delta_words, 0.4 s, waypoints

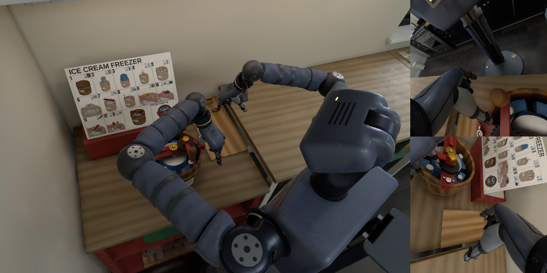R 155 781 772, 29 95 7, -93 27 24, 68, tips 15 -10 124, 15 102 125, 6 44 74, -10 40 66, -21 39 60. L 62 825 572, -10 99 6, -80 -11 59, 70, tips 15 11 123, 15 -104 124, 6 -44 74, -9 -40 66, -21 -39 60. Base. Camera 1063, 5 78 62, 100 -6 0

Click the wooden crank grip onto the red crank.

R right 0 open 1t499501500i500501500m500500500r500500499l500500500 L down 23 tipaway 0 close 1t500500500i500501501m500500501r500500500l500500500 B500500500
